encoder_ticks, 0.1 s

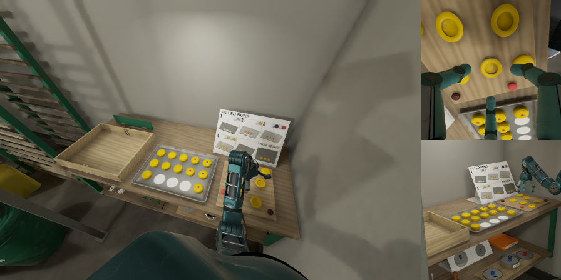R joints -37 21 109 -30 -100 -143, 453 210 904, 0 0 -100, -97 23 0, 75, tips 0 -46 152, 40 23 152, -40 23 152. Torso joints 665. Base. Head 47 45. Camera 85 60 1562, 48 52 -71, 74 -68 0
1630,2287,3288,1706,910,418,75,0,-46,152,40,23,152,-40,23,152,665,0,0,2048,2588,2561

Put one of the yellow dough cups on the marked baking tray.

1630,2293,3294,1704,899,412,76,0,-46,152,40,23,152,-40,23,152,641,0,0,2048,2588,2561
